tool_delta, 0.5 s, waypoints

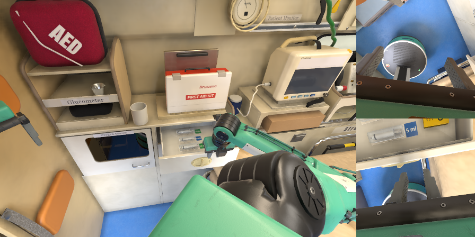R 150 563 458, -4 97 24, 99 1 15, 28. L -400 315 253, 0 100 0, 59 0 81, 110. Camera 680, 0 62 78, 100 0 0

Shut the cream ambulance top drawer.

R481462554500520498500 L500501500500500500500
